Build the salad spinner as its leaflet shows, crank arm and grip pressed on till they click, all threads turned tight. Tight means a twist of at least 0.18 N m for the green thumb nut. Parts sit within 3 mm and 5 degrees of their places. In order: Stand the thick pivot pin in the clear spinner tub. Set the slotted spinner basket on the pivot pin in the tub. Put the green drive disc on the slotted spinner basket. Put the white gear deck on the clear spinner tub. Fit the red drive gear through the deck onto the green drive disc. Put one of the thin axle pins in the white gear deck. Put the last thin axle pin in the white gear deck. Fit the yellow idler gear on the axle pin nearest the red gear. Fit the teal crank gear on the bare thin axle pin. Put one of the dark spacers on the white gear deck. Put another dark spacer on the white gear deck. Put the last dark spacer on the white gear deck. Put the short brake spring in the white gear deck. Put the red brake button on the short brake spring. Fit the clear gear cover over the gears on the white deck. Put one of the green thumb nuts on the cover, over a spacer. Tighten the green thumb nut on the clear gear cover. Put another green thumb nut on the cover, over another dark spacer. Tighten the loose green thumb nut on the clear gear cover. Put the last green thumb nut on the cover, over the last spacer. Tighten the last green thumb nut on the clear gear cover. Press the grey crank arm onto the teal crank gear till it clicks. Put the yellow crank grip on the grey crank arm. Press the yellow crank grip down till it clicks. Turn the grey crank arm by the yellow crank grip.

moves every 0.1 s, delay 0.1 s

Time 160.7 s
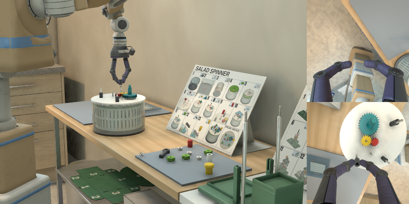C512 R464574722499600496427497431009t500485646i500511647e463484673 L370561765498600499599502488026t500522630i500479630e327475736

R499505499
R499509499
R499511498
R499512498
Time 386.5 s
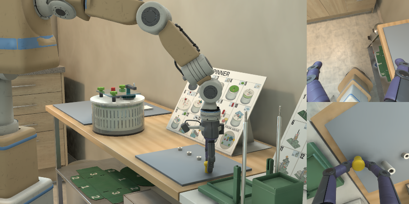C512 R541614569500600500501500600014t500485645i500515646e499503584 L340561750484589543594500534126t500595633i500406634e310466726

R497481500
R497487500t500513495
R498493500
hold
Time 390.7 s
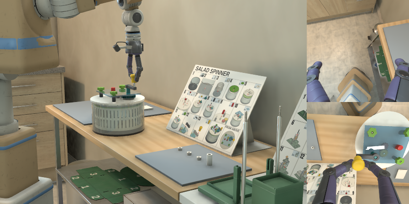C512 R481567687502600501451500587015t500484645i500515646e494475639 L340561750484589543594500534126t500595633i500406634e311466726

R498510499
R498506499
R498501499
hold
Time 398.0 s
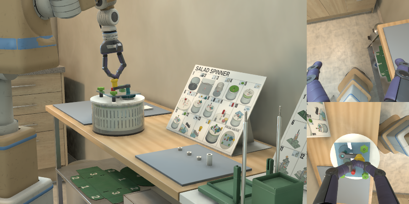C512 R460566693508600504410510457000t500491644i500501641e482469652 L340561750484589543594500534126t500595633i500406634e311466726

Rt500503499i500497500
R496508496t500513494i500484492
R497509497t500522487i500473482
R498510497t500524486i500472480
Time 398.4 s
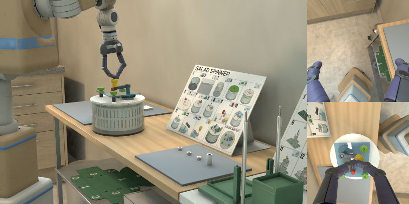C512 R460566693509600505410510457000t500490644i500501642e482469652 L340561750484589543594500534126t500595633i500406634e311466726

Rt500525485i500471479
R498510497t500526485i500470478
Rt500528483i500468475
Rt500529482i500466473
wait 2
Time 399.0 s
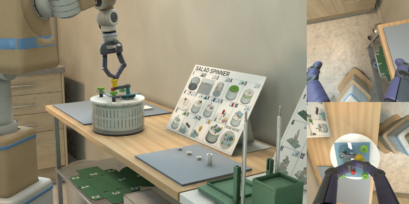C512 R460566693509599505410510457000t500491643i500500641e482469653 L340561750484589543594500534126t500595633i500406634e311466726

R497505496
R497499496
R499495497498500504500
R501492498497500506500i500467474
R502489500497500506500t500521488i500477484
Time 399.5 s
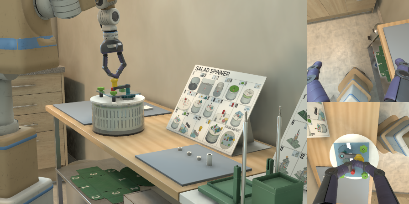C512 R460564693504600502410505457000t500491644i500500641e483469651 L340561750484589543594500534126t500595633i500406634e311466726

R502488501498500505500t500505498i500498499
R501491500t500481502i500527505
Rt500478502i500530505
hold
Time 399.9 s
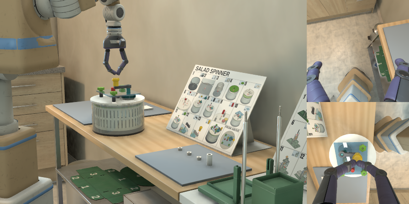C512 R461561693500600500410500457022t500478645i500517645e484468649 L340561750484589543594500534126t500595633i500406634e311466726

hold
hold
hold
hold
hold
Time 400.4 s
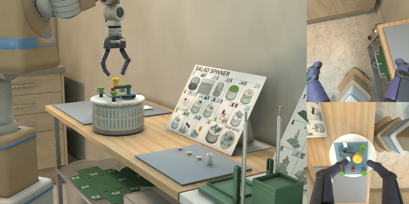C512 R461561693500600500410500457045t500468646i500530646e484468649 L340561750484589543594500534126t500595633i500406634e311466726

hold
R500500499
R500500498
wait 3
R499507500
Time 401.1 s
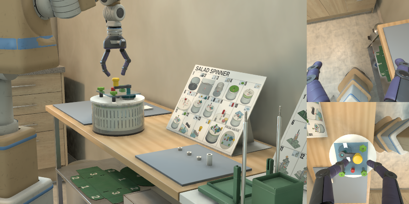C512 R461562693500600500410500457045t500468646i500530646e484468649 L340561750484589543594500534126t500595633i500406634e311466726

R499515500
R500519500
R500517499
R499510499500500500500
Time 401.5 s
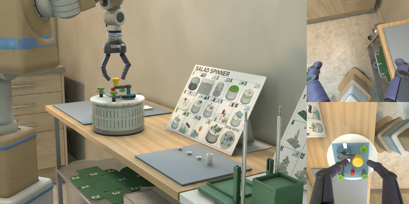C512 R461568693500600500410500457045t500468646i500530646e484473651 L340561750484589543594500534126t500595633i500406634e311466726

hold
hold
Rt500504500i500495500
hold
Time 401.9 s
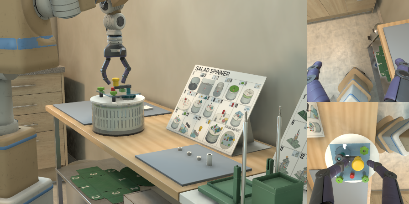C512 R461570693500600500410500457044t500469646i500530646e484473652 L340561750484589543594500534126t500595633i500406634e311466726

Rt500505500
Rt500504500i500495500
Rt500504500i500495500
Rt500504500
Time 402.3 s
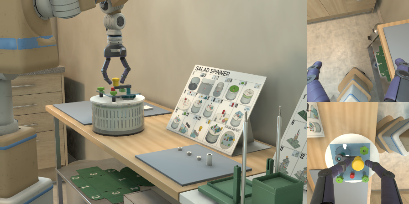C512 R461570693500600500410500457032t500475646i500524646e484473652 L340561750484589543594500534126t500595633i500406634e311466726

Rt500504500i500495500
Rt500504500i500495500
Rt500504500
Rt500504500i500495500
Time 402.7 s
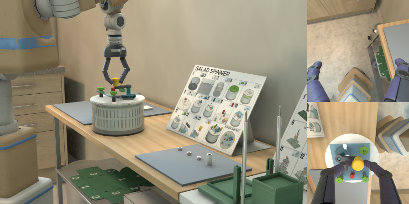C512 R461570693500600500410500457022t500480646i500519647e484473652 L340561750484589543594500534126t500595633i500406634e311466726

Rt500504500i500498500
Rt500503499i500495498
Rt500508497i500486495
Rt500513494i500478490
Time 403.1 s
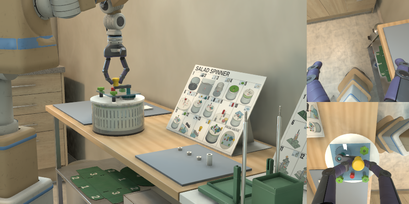C512 R461570693500600500410500457019t500482646i500517646e484473652 L340561750484589543594500534126t500595633i500406634e311466726

Rt500513494i500478490
Rt500514495i500478491
hold
hold
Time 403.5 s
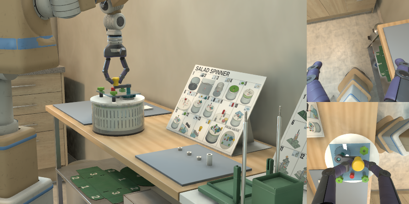C512 R461570693500600500410500457016t500484645i500516646e484473652 L340561750484589543594500534126t500595633i500406634e311466726

hold
hold
R500498499
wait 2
R499497499
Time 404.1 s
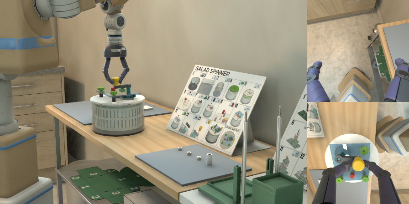C512 R461570693500600500410500457016t500484645i500516646e484473652 L340561750484589543594500534126t500595633i500406634e311466726

R499496499
hold
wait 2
R499499499
R498501498500499500500
